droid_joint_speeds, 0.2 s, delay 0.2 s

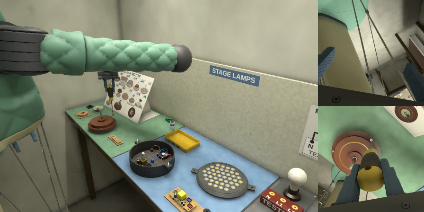R joints 79 32 -92 114 77 -86 -132, 651 -2 227, 1 1 -100, 57 -82 0, 31. L joints -43 33 6 132 71 -85 42, 244 278 -8, -16 -65 -74, 51 -70 50, 110. Torso joints 869. Base. Camera -295 -895 679, 79 46 -41, 50 -87 -2

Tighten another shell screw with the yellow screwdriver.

[-0.02, 0.00, -0.02, -0.01, -0.03, 0.01, -0.02, 0.80, 0.00, 0.00, 0.00, 0.00, 0.00, 0.00, 0.00, 0.00, 0.000, 0.000, 0.000, 0.00]
